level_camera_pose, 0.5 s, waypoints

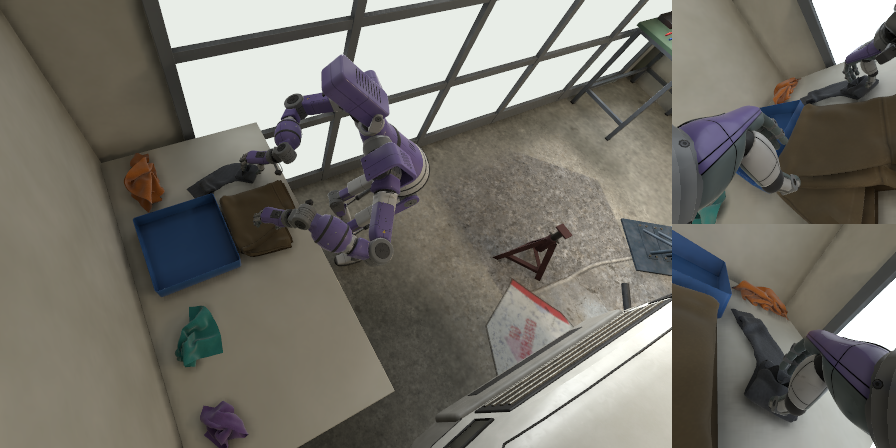R -174 1421 999, -26 96 5, -95 -27 17, 44, tips 15 18 124, 21 76 126, 4 76 125, -13 77 122. L -65 1305 679, -16 99 5, 93 17 -31, 51, tips 15 -14 124, 21 -80 126, 4 -80 126, -12 -81 122. Base. Camera 1469, 13 87 47, 99 -15 0
R456855500474596505405473517044t500500500i500500500m500500500r500500500 L484826420484599505593517469051t500500500i500500500m500500500r500500500 B500500500

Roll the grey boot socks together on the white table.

R457862500487599502403487519048t500498500i500501500m500502500r500502500 L484826420484599505593517469052i500501500m500501500r500501500
